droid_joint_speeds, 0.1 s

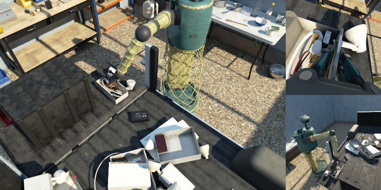R joints 111 25 -35 105 -42 -21 -37, 355 -759 78, -50 -41 -77, -65 76 2, 15. Torso joints 800. Camera 1873 -490 1597, -65 1 -76, 3 100 -1

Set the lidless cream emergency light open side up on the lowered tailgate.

[-0.01, -0.03, -0.04, 0.04, 0.01, 0.11, 0.07, 0.63, 0.001]
